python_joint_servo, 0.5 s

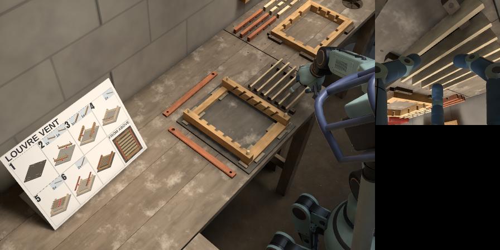R joints 37 -9 120 18 36 -61, 377 -237 84, 35 -19 -92, 92 27 29, 50, tips 0 -34 147, 28 16 146, -29 17 147. Torso joints 54. Base. Camera 10 907 1260, 39 -49 -78, -78 -63 0
arm.servo_j([0.647, -0.164, 2.091, 0.316, 0.635, -1.068])
arm.gripper.move(0.050)
arm.move_thumb(0.000, -0.034, 0.147)
arm.move_index(0.028, 0.016, 0.146)
arm.move_middle(-0.029, 0.017, 0.147)
torso.move(0.054)
base.move(0.000, 0.000, 0.000)

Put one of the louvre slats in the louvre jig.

arm.servo_j([0.647, -0.164, 2.090, 0.314, 0.635, -1.066])
arm.gripper.move(0.051)
arm.move_index(0.029, 0.017, 0.146)
base.move(-0.006, -0.003, 0.000)
